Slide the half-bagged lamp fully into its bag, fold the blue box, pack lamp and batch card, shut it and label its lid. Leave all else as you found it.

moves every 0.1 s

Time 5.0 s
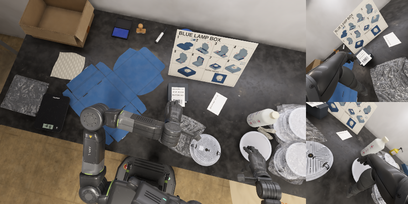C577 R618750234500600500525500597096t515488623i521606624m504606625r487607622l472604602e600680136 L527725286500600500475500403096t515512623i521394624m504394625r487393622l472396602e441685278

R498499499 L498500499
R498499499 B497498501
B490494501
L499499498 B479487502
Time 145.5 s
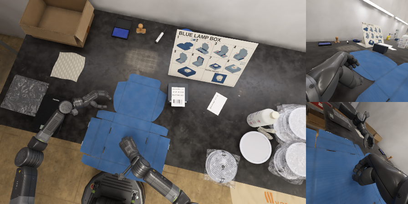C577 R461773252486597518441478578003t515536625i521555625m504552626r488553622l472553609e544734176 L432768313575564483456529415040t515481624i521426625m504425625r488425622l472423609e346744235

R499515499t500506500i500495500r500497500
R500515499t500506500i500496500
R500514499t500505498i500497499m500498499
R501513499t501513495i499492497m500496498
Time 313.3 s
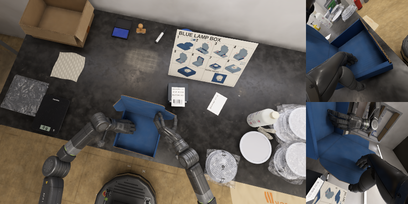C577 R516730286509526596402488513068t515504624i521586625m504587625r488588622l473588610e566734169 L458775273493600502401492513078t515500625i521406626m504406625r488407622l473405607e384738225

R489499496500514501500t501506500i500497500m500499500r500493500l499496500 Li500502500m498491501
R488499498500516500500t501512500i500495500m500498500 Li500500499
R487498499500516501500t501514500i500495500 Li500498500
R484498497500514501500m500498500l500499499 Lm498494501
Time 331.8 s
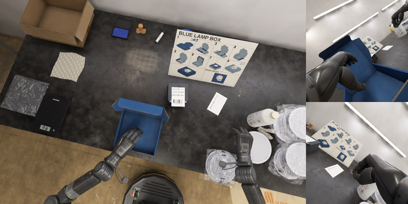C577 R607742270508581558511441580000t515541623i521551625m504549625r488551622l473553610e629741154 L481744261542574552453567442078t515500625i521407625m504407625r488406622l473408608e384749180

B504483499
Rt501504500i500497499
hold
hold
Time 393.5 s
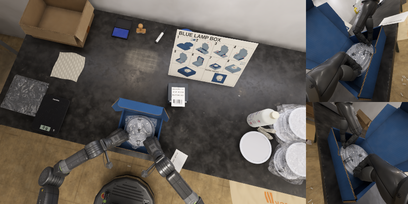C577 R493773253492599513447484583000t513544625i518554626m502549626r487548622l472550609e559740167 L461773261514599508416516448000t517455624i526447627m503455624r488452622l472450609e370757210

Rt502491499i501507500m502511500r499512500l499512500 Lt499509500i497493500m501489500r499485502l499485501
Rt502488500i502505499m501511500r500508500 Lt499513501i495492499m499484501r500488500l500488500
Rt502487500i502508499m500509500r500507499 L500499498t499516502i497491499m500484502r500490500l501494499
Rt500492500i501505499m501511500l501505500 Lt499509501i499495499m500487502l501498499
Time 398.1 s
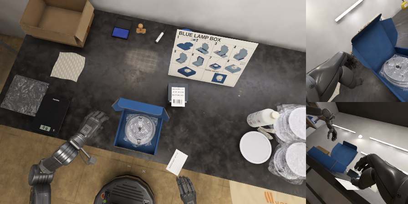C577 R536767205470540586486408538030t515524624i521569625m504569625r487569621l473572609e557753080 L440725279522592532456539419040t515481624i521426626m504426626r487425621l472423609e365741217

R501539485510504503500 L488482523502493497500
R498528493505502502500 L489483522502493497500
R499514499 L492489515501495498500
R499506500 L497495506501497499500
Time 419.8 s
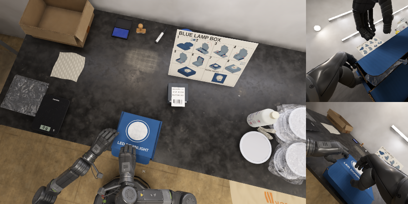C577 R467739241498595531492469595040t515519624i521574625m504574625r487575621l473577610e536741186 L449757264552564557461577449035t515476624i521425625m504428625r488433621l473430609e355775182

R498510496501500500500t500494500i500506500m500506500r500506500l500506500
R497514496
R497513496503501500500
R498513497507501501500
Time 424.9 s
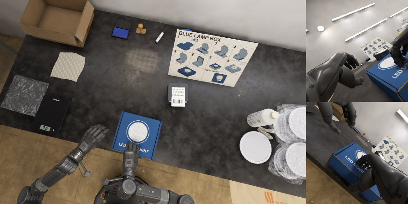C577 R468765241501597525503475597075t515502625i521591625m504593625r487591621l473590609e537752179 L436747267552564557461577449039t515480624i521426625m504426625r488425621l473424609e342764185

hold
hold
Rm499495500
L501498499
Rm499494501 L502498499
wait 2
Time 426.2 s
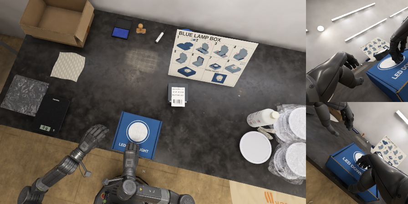C577 R469759242501597525503475597072t515502625i521591625m504587625r487591621l473590609e537750181 L437747267552564557461577449039t515480624i521426625m504426625r488425621l473424609e343764186

R525467507509500500500m500504500e521485494
R533472508511500500500e528488487
R533475508511500500500e527490484
R522485505508500500500m500501500
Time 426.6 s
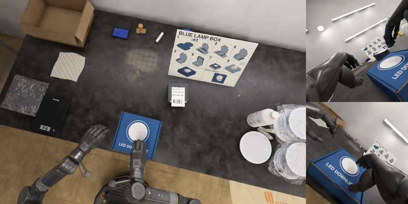C577 R480748246501593538503462593074t515503625i521591625m504591625r487591621l473590609e546745177 L437747267552564557461576449039t515480624i521426625m504426625r488425621l473424609e343764186

R510492502 L500498499
hold
hold
hold
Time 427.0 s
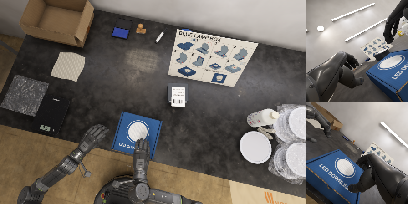C577 R483746247501591541503459591074t515503625i521591625m504591625r487591621l473590609e548745175 L437747267552564557461576449039t515480624i521426625m504426625r488425621l473424609e343764186

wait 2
Rt500498500i499502501m500495499r500499500
Rt500494500i497507500m500477491r500484497l500497501
Rt500489499i495510499m501457470r502457479l503468498
Rt500488498i495510498m502460455r502453459l506449478
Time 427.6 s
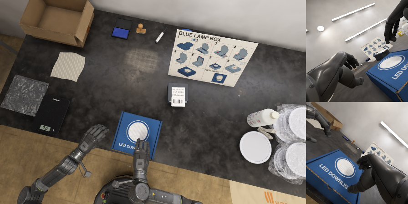C577 R483746247501591541503459591071t515497625i518598625m504566615r488572617l474582611e548745175 L437747267552564557461577449039t515480624i521426625m504426625r488425621l473424609e343764186

Ri497508498r502468450l505455454
Rl502480457
Rt501498500m501498493r501498488l499500475
Rm500500495r500500498l500502491
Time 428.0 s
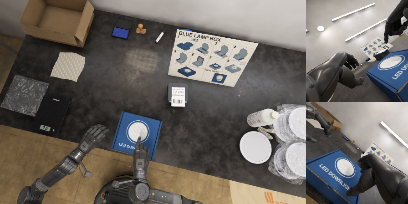C577 R483746247501591541503459591071t515488623i515606624m506543578r490540568l478538565e548745175 L437747267552564557461577449039t515480624i521426625m504426625r488425621l473424609e343764186

Rm500500496r500500498
Rl501500497
hold
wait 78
R502499500i500497501
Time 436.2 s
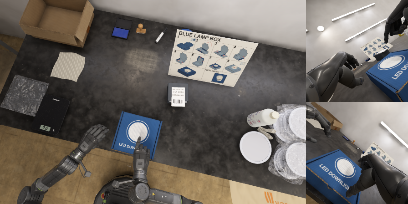C577 R483746247501591541503459591072t515488623i515606623m506543574r490540567l479539560e548745175 L437747267552564557461577449039t515480624i521426625m504426625r488425621l473424609e343764186

R513499506504500500500t500505501i500488502
R526499512507500499500t500511501i500482502
R535500516509500499500t499511501i499485501
R536500517509500500500t499513500i499488500
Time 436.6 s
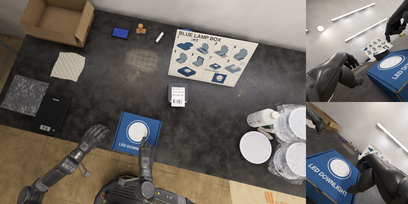C577 R490746251502588547503453588054t515497624i515589626m506543574r490540567l479539560e553745170 L437747267552564557461577449039t515480624i521426625m504426625r488425621l473424609e343764186

R536500517509500500500t500512500i500489500
R535499517509499500500t500512500i500489500
R535499518509499499500t500512500i500489500e517498479
R535500518509499500500t500511500i500488500e514498481
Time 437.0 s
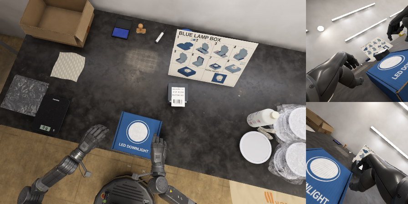C577 R504746259501582557502443582033t515511624i515576626m506543574r490540567l479539560e560746161 L437747267552564557461577449039t515480624i521426625m504426625r488425621l473424609e343764186

R534501518510500500500t500510500i500494500e510501483
R533503519510500500500t500509500i500494500
R531506521509500499500t500502500
R529508524509501500500t501505499i501489498m500500499r500500499l500500499
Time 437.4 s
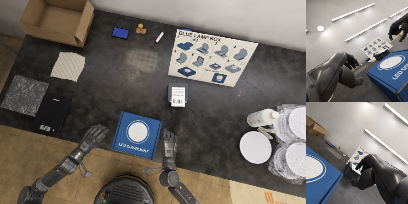C577 R517747267501574567501433574019t515522624i515569626m506543574r490540567l479539560e563746155 L437747267552564557461577449039t515480624i521426625m504426625r488425621l473424609e343764186

R526511525509501500500t500501500i500498500m500501500
R524512526509501500500t500504500
R524513527508501499500t500501500i500501500m500500501
R523514527508501499500t501511498i501490497m500500498r500500498l500500499
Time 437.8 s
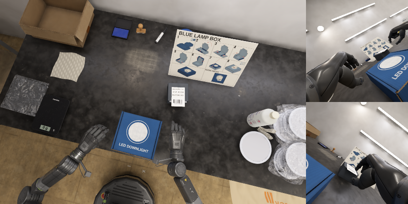C577 R528752279502566575502425566015t515525624i515566626m506544574r490540566l479539559e559752156 L437747267552564557461576449039t515480624i521426625m504426625r488425621l473424609e343764186

R521515528508501500500t500502500i500501500m500500501r500500501l500500501
R518515528507501500500r500500501
R513513527m500500501
R507510524503500500500
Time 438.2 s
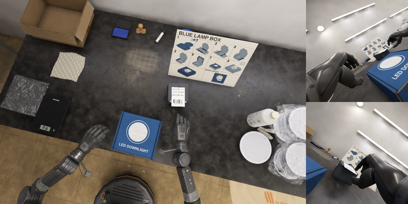C577 R535758290503560580502420560012t515527624i516566625m506544575r490540566l478539560e551758161 L437747267552564557461576449039t515480624i521426625m504426625r488425621l473424609e343764186

R504507519
R501505514
R501501507
hold
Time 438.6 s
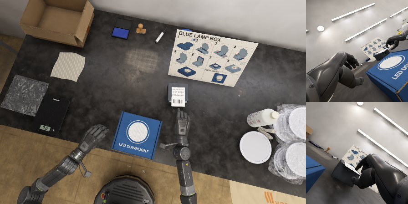C577 R536761297503558581502419558013t515527624i516566626m506544574r490540566l478539560e546759166 L437747267552564557461576449039t515480624i521426625m504426625r488425621l473424609e343764186

hold
hold
hold
R500499505
R500499512
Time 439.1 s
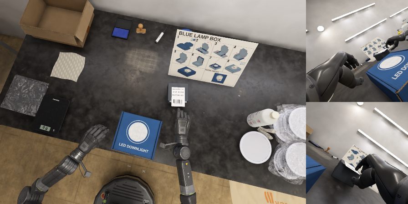C577 R536761298503559581502419558013t515527624i516566626m506544574r490540566l478539560e545759167 L437747267552564557461576449039t515480624i521426625m504426625r488425621l473424609e343764186

R500498516
R500498516
R501498513
R501498512
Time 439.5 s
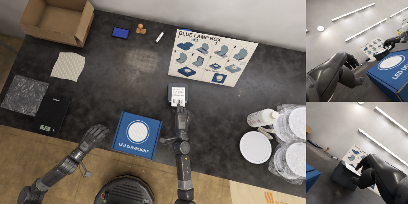C577 R536761304503559581502419559013t515527624i516566626m506544574r490540566l478539560e541756173 L437747267552564557461576449039t515480624i521426625m504426625r488425621l473424609e343764186

R501498509
R500498507
R500499504
R500499504
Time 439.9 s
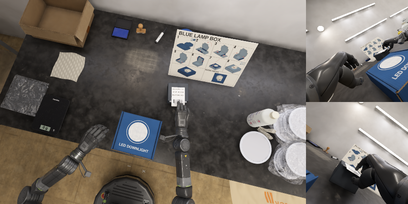C577 R536761307503559581502419559013t515527624i516566626m506544574r490540566l478539560e538755176 L437747267552564557461577449039t515480624i521426625m504426625r488425621l473424609e343764186

hold
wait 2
Rt500503500i500497500
Rt500505500i500495500
Rt500505500i500495500
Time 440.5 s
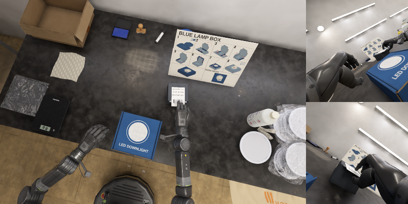C577 R536761308503558581502419558010t515529624i516564626m506544574r490540566l478539560e538755177 L437747267552564557461577449039t515480624i521426625m504426625r488425621l473424609e343764186

Rt500504500i500494500
Rt499504500i500494500
Rt500504500i501494500
Rt500504500i501494500
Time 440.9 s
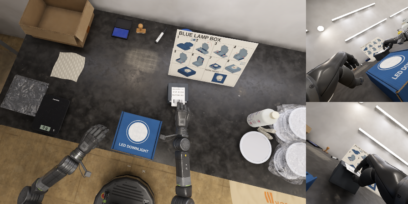C577 R536761308503558581502419558001t515534624i516557626m506544574r490540566l478539560e538755177 L437747267552564557461576449039t515480624i521426625m504426625r488425621l473424609e343764186

Rt500504500i501494500
Rt500504500i500499499
Rt500502499i500495498
Rt501509497i502489496m500500498r500500498l501500498
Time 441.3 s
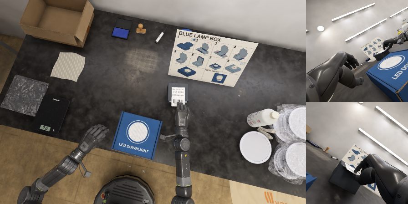C577 R536761308503558581502419558000t515537625i516556626m506544574r490540566l478539560e538755177 L437747267552564557461577449039t515480624i521426625m504426625r488425621l473424609e343764186

Rt501514495i503482494m500500497r500500497
Rt502516494i504481492m500500497l501500497
R500500499i503481492m500500497r500500497l501500497
Rt502512495m500500497r500500497
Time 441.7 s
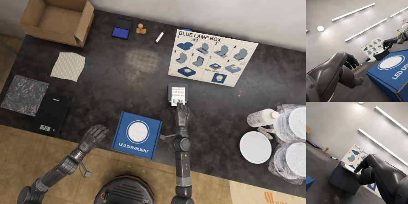C577 R536760308503558581502419558000t515541623i516553626m506544571r490540563l479539557e537754177 L437747267552564557461577449039t515480624i521426625m504426625r488425621l473424609e343764186

Rm500500497r500500497l501500498
Rm500500497r500500497l500500498
Rt500512496m500500497l500500498
Rm500500497r500501497l500500498
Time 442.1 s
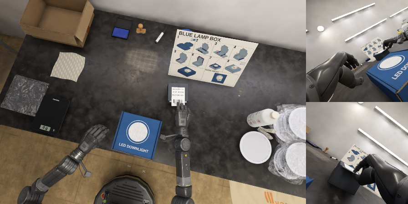C577 R536760308503558581502418558000t517540623i519553626m506544567r490540560l479539554e537754177 L437747267552564557461576449039t515480624i521426625m504426625r488425621l473424609e343764186

hold
Rm500500497r500501498l500501498
hold
R499501499
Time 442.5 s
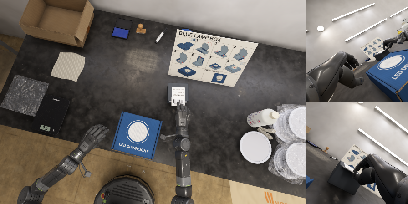C577 R536760308503558581503418558000t517540623i519553626m506544563r490541557l479540552e537755177 L437747267552564557461577449039t515480624i521426625m504426625r488425621l473424609e343764186

R499498499m500501499r500501499l500501499
R499494499
R498487499
R499480498r499501499l500501499
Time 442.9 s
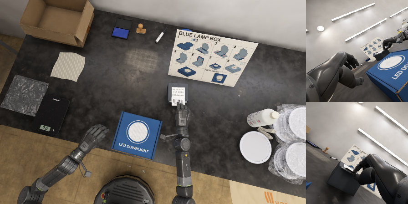C577 R536759308503558581502419558000t517541623i519552626m506545562r490541557l478541551e539753177 L437747267552564557461576449039t515480624i521426625m504426625r488425621l473424609e343764186

R499472496
R499468494
R500468494t502512495r500501500e520476499
R500470494e519476499
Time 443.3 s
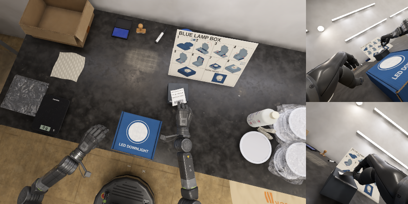C577 R536747307503558581502419558000t515541623i520550625m506545562r490542556l478542551e546746176 L437747266552564557461577449039t515480624i521426625m504426625r488425621l473424609e342764185

R500470494e516477499
R499471494e513481499
R500479496
Rt504512495
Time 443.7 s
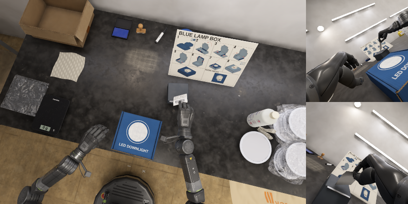C577 R536737305503558581502419558000t515541623i520550625m506545562r490543556l478542550e551739176 L437747267552564557461576449039t515480624i521426625m504426625r488425621l473424609e342764186

hold
hold
hold
Lt504498500i500496501m500499501
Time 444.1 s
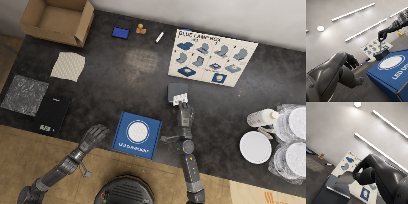C577 R536737305503559581502419559000t516541623i520550625m506545562r490543556l478542550e551738176 L437747267552564557461577449039t515480624i521426625m504426625r488425621l473424609e343764186

Lt528486498i501480500m500486503r500495501l500499500
Lt548464486i503458493m500461501r499480501l497491499
Lt549445469i505442477m500443492r497458496l493478494
Lt522435456i505455476m500441479r496446484l489462482
